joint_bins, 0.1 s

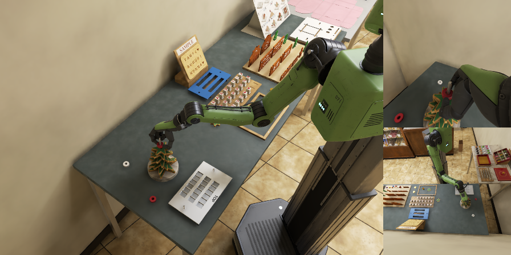R joints 19 10 90 -66 52, 627 -235 169, 29 31 -91, 73 -68 0, 14, tips 17 25 106, 18 64 108, 6 44 69, -10 41 60. Torso joints 890. Base. Camera 668 526 1159, -15 -64 -76, -98 22 1

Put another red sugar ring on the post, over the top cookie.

128 128 126 130 128 32 128 128 128 128 128 128 128 128 128 128 128 128 128 128 128 128
